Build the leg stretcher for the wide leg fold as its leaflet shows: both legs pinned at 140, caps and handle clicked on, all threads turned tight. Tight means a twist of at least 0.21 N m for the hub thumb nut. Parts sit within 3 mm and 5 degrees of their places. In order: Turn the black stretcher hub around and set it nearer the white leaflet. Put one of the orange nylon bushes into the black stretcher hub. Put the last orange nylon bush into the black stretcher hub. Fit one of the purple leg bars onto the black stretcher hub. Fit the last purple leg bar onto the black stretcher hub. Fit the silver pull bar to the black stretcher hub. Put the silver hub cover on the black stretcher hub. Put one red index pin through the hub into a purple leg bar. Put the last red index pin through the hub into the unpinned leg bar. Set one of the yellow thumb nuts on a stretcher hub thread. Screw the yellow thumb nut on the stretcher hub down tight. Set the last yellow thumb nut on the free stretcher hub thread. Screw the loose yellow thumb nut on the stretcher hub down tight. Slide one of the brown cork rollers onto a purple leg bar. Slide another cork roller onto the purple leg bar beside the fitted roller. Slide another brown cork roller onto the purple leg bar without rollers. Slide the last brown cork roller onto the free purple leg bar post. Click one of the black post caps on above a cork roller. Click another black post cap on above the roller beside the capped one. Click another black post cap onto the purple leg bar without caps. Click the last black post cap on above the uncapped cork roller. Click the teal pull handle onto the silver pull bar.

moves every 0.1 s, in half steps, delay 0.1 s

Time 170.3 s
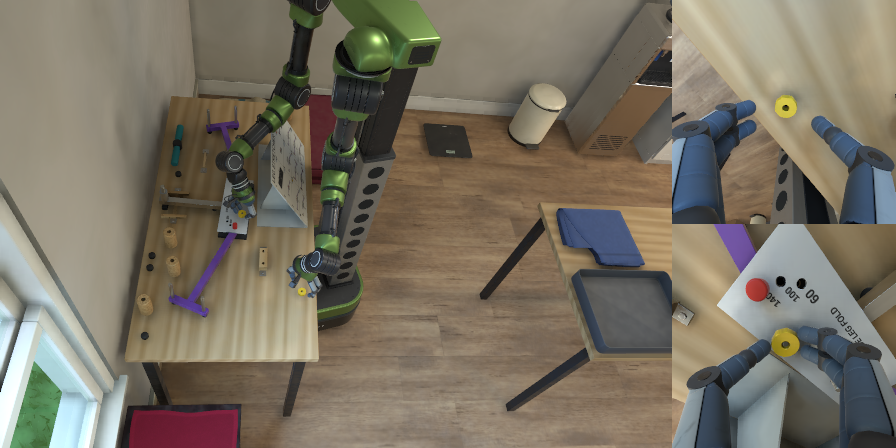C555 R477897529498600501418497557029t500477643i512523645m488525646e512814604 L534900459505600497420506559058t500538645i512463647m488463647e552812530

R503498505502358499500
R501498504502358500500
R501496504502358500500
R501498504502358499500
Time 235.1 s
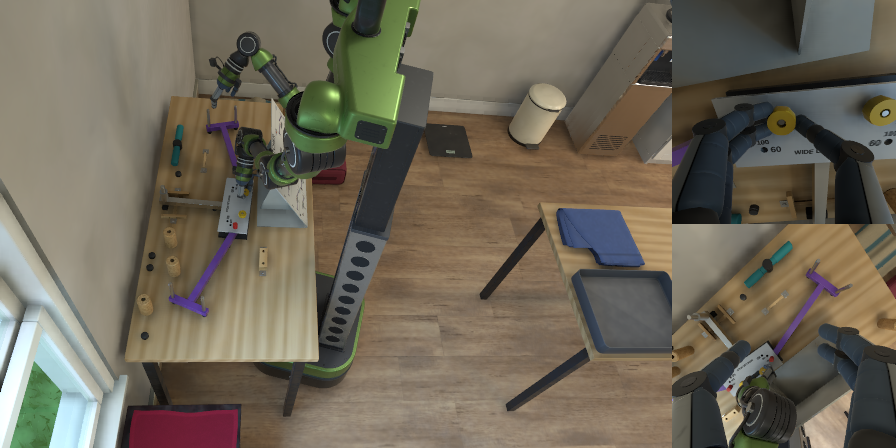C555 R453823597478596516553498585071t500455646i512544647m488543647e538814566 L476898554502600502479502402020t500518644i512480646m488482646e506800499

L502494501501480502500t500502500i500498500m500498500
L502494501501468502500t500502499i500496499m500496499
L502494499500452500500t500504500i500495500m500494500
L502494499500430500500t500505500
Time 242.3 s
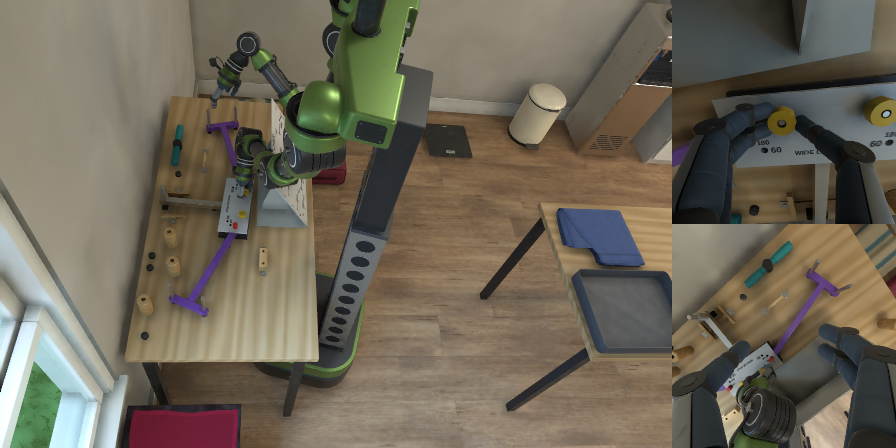C555 R453823597478596516553498585071t500455646i512544647m488543647e538814566 L476898554502600502479502402020t500518644i512481646m488482645e506800499

L502494501499480502500t500502500i500497500m500497500
L502494499499468502500t500502500i500496500m500496500
L502494499501452502500i500497500m500497500
L503494497500430500500t500501500
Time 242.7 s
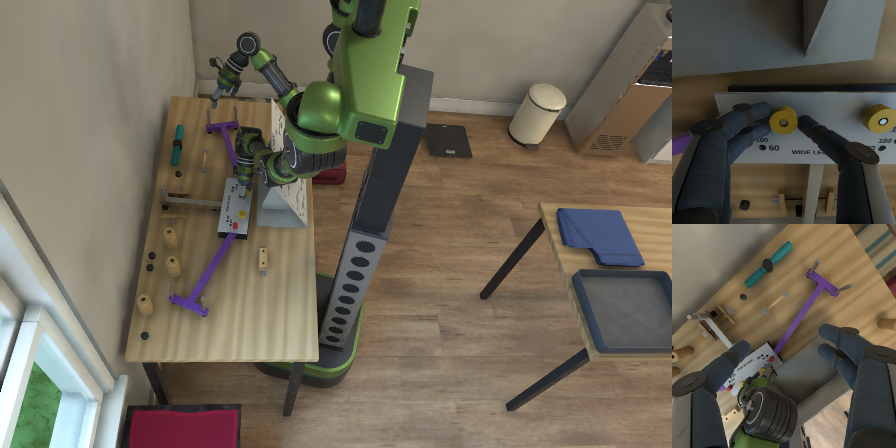C555 R453823597478596516553498585071t500455646i512544647m488543647e538814566 L476898554500600502491502400027t500523644i512478646m488479646e506799500

L501496498500410500500
L501496498500390500500t500500499
L503498497500376500500
L503498497500368500500
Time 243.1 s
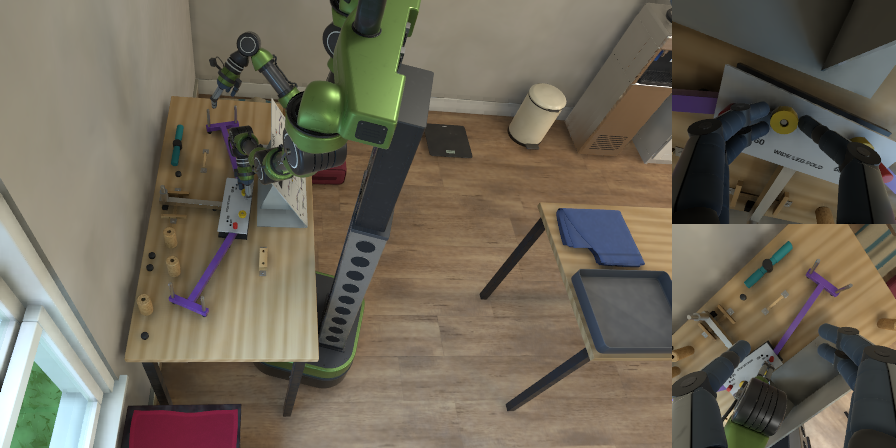C555 R453823597478596516553498585071t500455646i512544647m488543647e538814566 L476897554499600502539502408029t500523644i512477646m488477646e502797502

L503498497500364500500
L503498497499362498500
L503498497499362498500
L504498499499362498500
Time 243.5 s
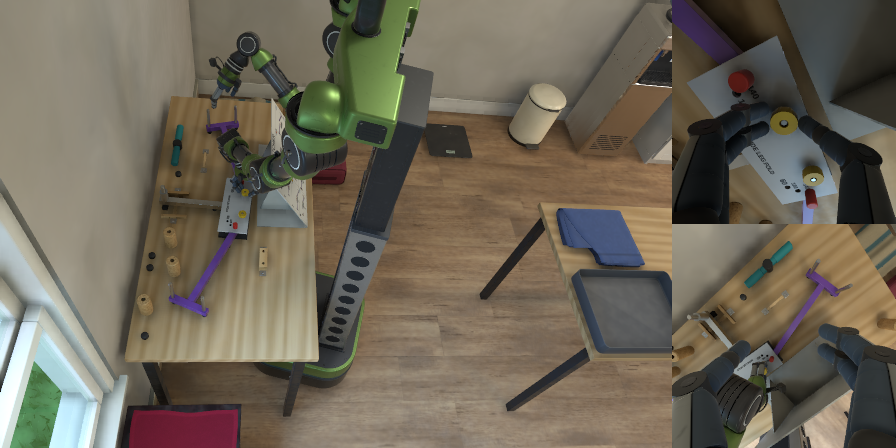C555 R453823597478596516553498585071t500455646i512544647m488543647e538814566 L477897554498600500591502458029t500523643i512477646m488477646e500800496

L504498499499362498500
L504498499502362499500t500501501i500498500m500498500
L503498497502362499500
L501498498502364499500t500502502m500498501
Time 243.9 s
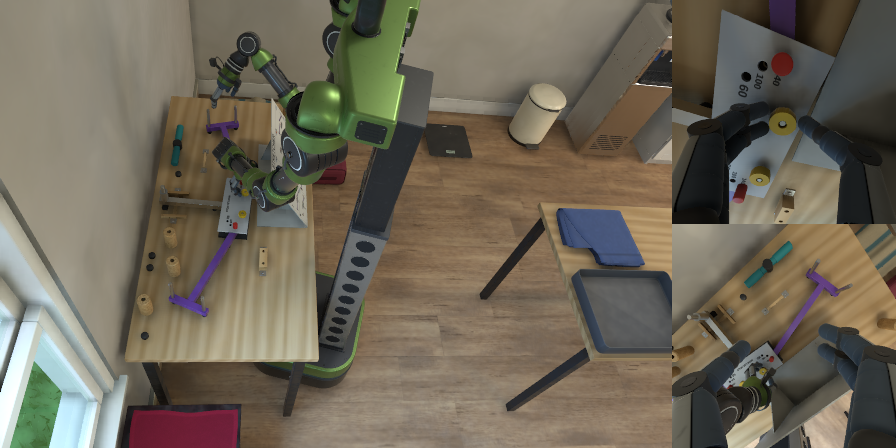C555 R453823597478596516553498585071t500455646i512544647m488543647e538814566 L477897555498600498595502532031t500524644i512476646m488477646e504806485

L502498499502364499500t500502501i500499500m500498501
L502498499500364500500t500502501i500499500
L502498499500364500500
L502500499502370501500
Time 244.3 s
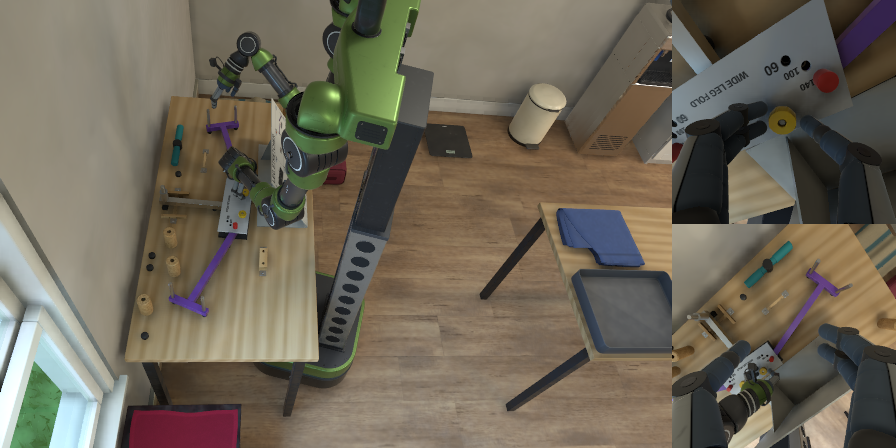C555 R453823597478596516553498585071t500455646i512544647m488543647e538814566 L477897555500600497548503588034t500526645i512474646m488475647e511811473

L500502500502382501500t500501500
L502502501504406501500
L502502501504432501500
L502500501502458501500
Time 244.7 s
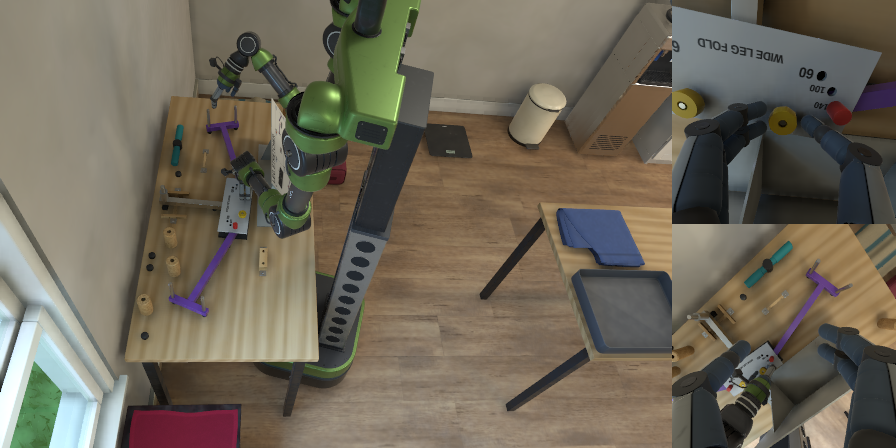C555 R453823597478596516553498585071t500455646i512544647m488543647e538814566 L476898555501600498488502599036t500527645i512474646m488475647e516813467

hold
hold
hold
hold
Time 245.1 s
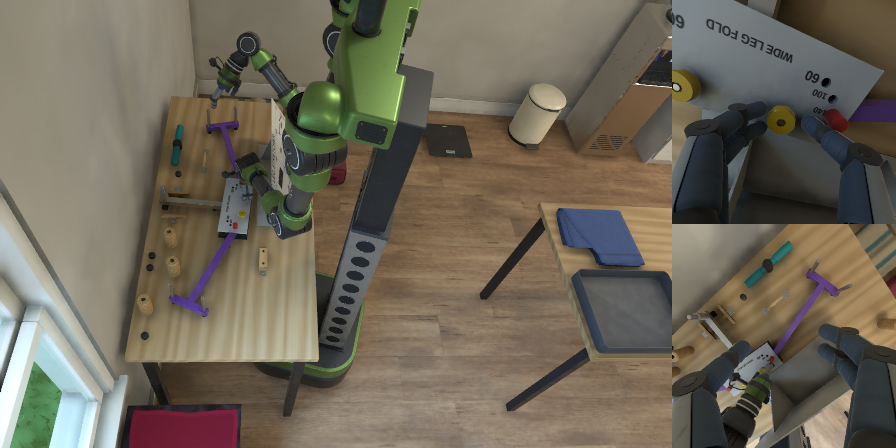C555 R453823597478596516553498585071t500455646i512544647m488543647e538814566 L477898555501600499475502597036t500527645i512474646m488475647e517813466

hold
L501500498500502500500t500492500i500508500m500505500
L501500498500506500500t500490500i500510500
L501500498500512500500t500495500i500505500m500505500
L501498498500520500500t500496500i500499500m500505500
L502498499500534500500t500499500i500501500m500502500
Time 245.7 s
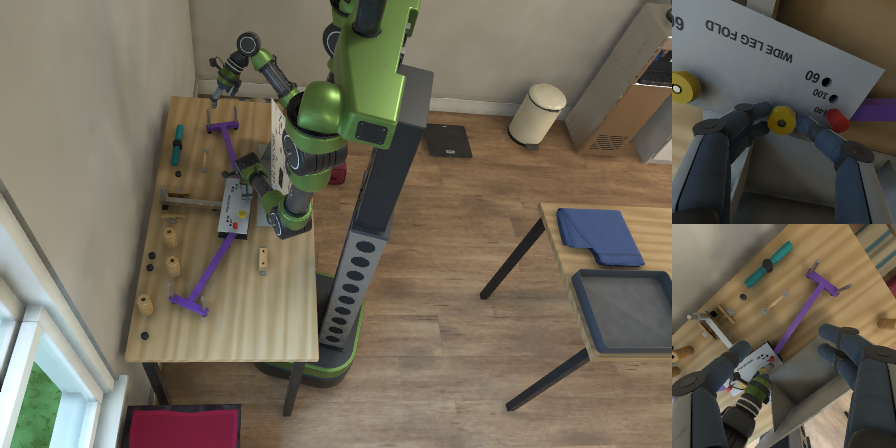C555 R453823597478596516553498585071t500455646i512544647m488543647e538814566 L477898555501600498477502597024t500520646i512479647m488479647e517813466

L502498499500550500500t500487495i500512496m500509497
L501500498500570500500t500478489i500519493m500516493
L501500498500590500500t500478490
L503498497502610499500i500518493m500516494
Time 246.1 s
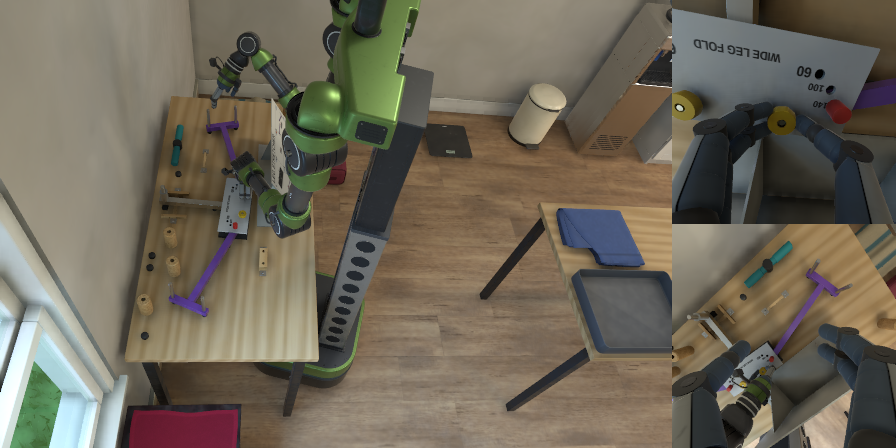C555 R453823597478596516553498585071t500455646i512544647m488543647e538814566 L477898555500600498500502600020t500518645i512481646m488482646e516813467

L503498497502624499500t500475488i500521492m500519493
L501498498501634498500t500471485i500524490m500522491
L501498498501638498500t500470483i500525489m500523490
L501496498501638498500t500471484
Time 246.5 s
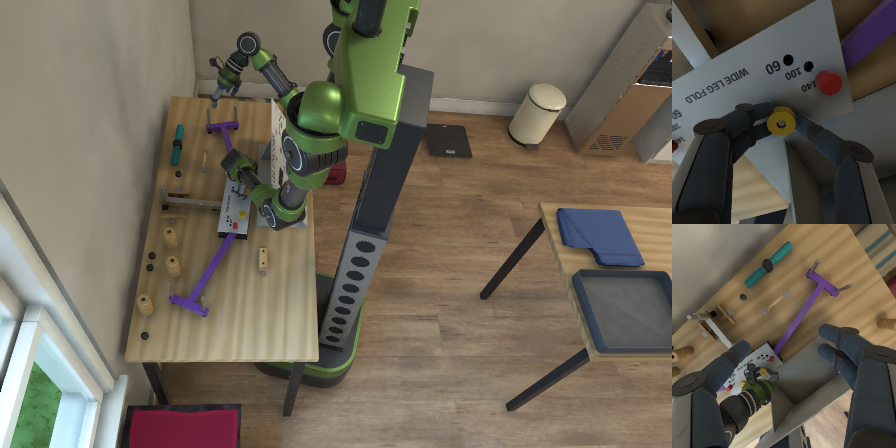C555 R453823597478596516553498585071t500455646i512544647m488543647e538814566 L477898555499600498559503581019t500518644i512481646m488482646e511811473

L499496496501638498500
L499496496499638498500t500470484
L499496498500638500500
L498496499500638500500
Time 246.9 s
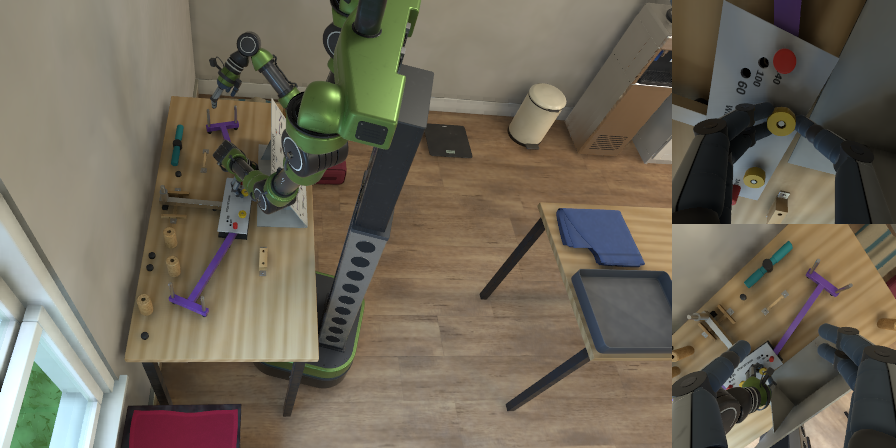C555 R453823597478596516553498585071t500455646i512544647m488543647e538814566 L477898554498600500598502519019t500518644i512481646m488482646e503806485

L498496499500638500500
L498496499498640501500
L498496499498640501500
L498496501498640501500
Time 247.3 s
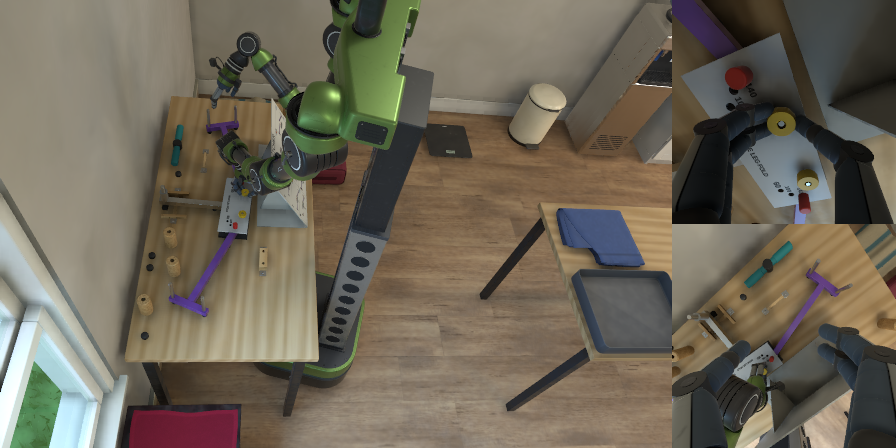C555 R453823597478596516553498585071t500455646i512544647m488543647e538814566 L477898554498600502585502447019t500518644i512481646m488482646e500800496

L498496501498638501500
L498496501498630501500
L499496502499620502500
L499496502499596502500
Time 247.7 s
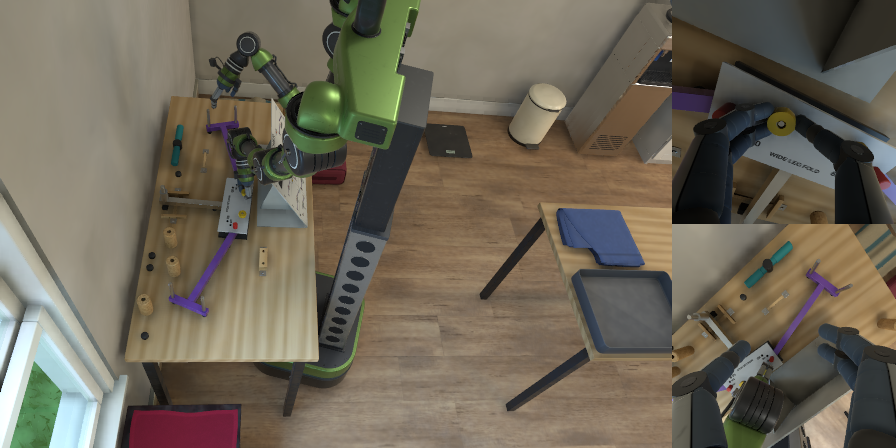C555 R453823597478596516553498585071t500455646i512544647m488543647e538814566 L477898553500600502527502404019t500518644i512481646m488482646e502797502

L499496502501572502500
L501496502501542502500
L501496502501522502500
hold
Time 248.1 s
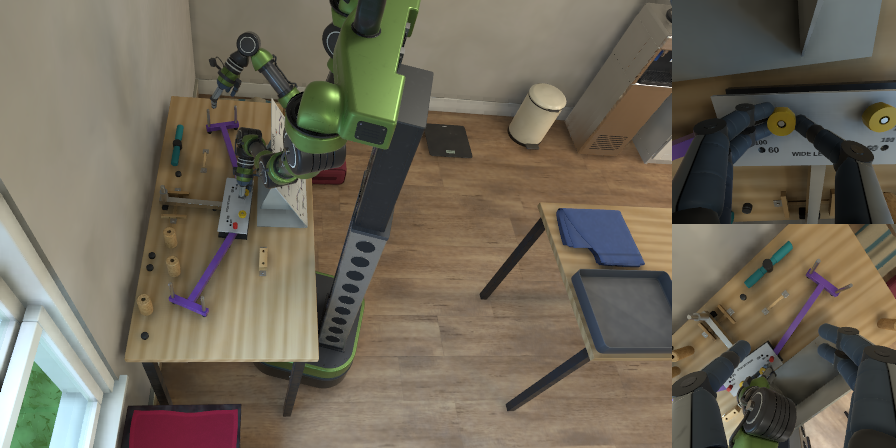C555 R453823597478596516553498585071t500455646i512544647m488543647e538814566 L476898554501600502482502402019t500518644i512481646m488482646e506800500

hold
hold
L501498498500500500500
hold
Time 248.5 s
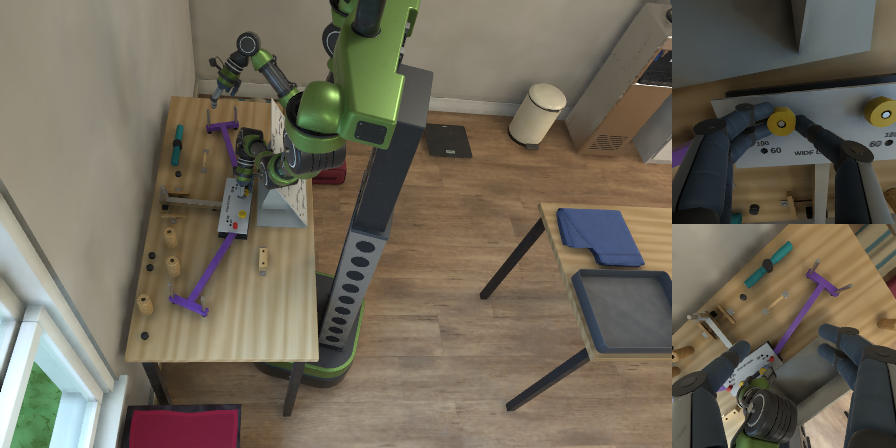C555 R453823597478596516553498585071t500455646i512544647m488543647e538814566 L476898554501600501479502402019t500518644i512481646m488482646e506800499

hold
hold
L502498501501498502500t500474487i500522491m500520491
L502496501501494504500t500489496i500510497m500509497
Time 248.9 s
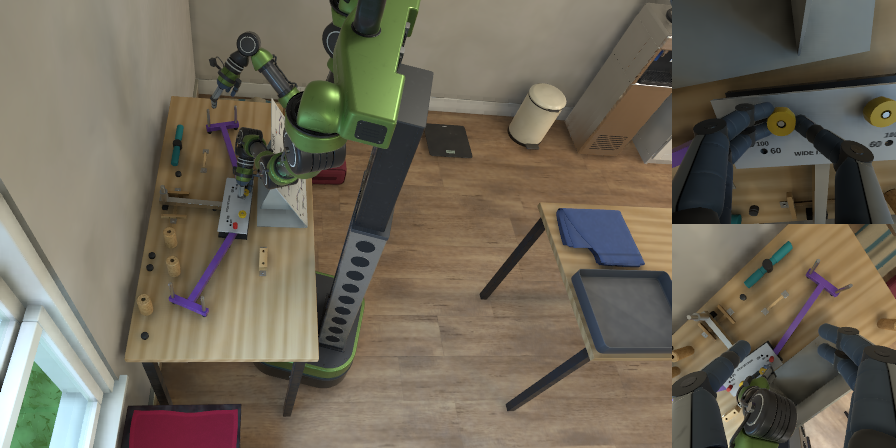C555 R453823597478596516553498585071t500455646i512544647m488543647e538814566 L476898553502600501479502402019t500517644i512481646m488482646e506800499

L503494503501488504500t500501500i500499500m500499500
L502494501501480504500t500502500i500498500m500498500
L502492501501466502500t500502500i500497500m500497500
L502492499501452502500t500502500i500496500m500496500
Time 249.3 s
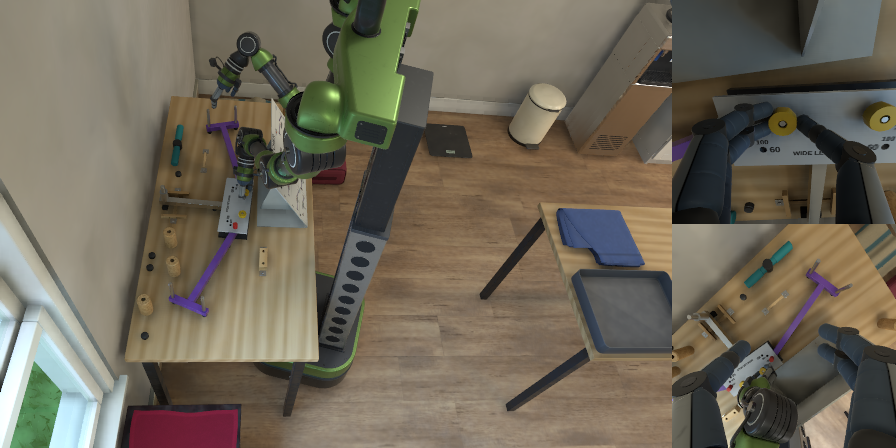C555 R453823597478596516553498585071t500455646i512544647m488543647e538814566 L476898554501600502486502401024t500521645i512480646m488480646e506800500

L502494499500430500500t500504500i500495500m500495500
L501496498500410500500t500505500
L499498498500390500500t500505500
L501498498500376500500t500502500
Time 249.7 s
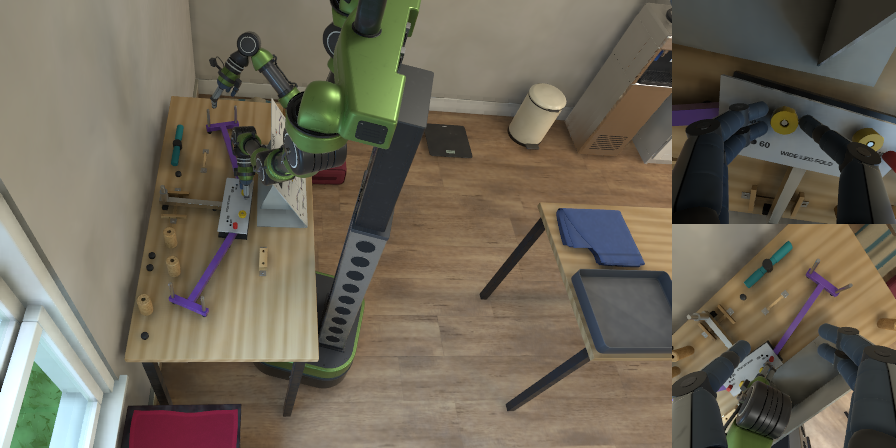C555 R453823597478596516553498585071t500455646i512544647m488543647e538814566 L477897554499600502524502403033t500526645i512475646m488475646e503798502

L501498498500368500500
L503498497499364498500
L505498496499364498500
L503498497499362498500m500499501
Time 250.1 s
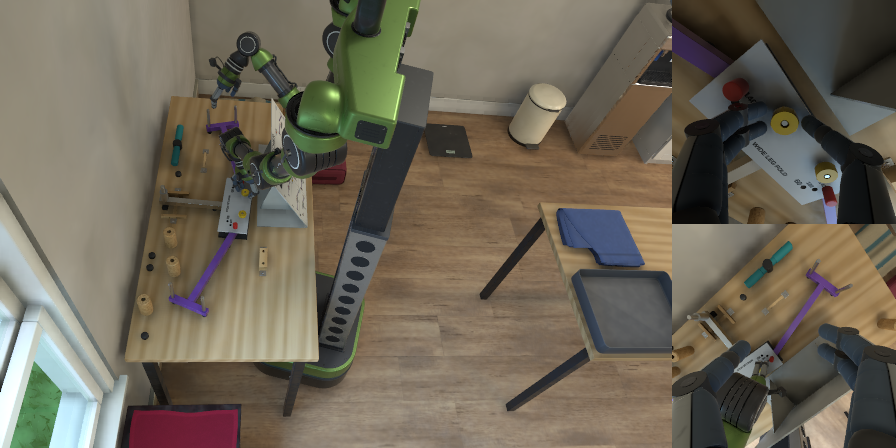C555 R453823597478596516553498585071t500455646i512544647m488543647e538814566 L477897554498600501582502442035t500527645i512474646m488475646e500799498

L503498497499362498500
L504498499499362498500
L504498499500362500500
L502498499500362500500
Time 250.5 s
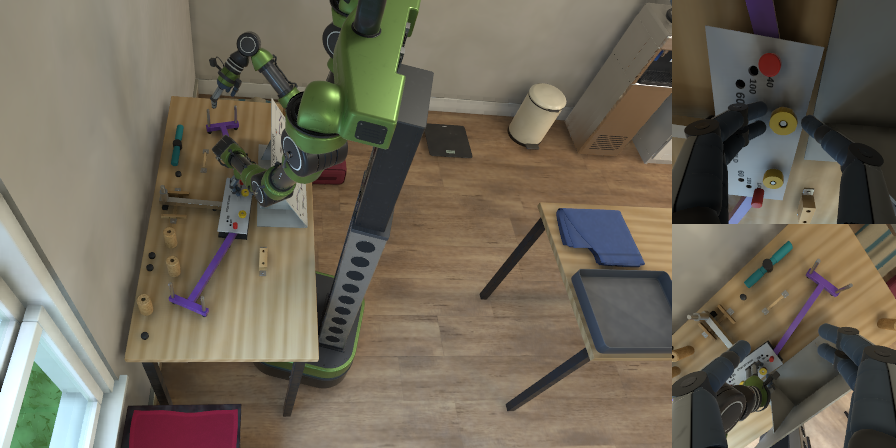C555 R453823597478596516553498585071t500455646i512544647m488543647e538814566 L477897555498600499599502514036t500527645i512474646m488474647e502805488

L501498498502362499500
L501498498502362499500
L501498498502364499500
L502498499502364499500
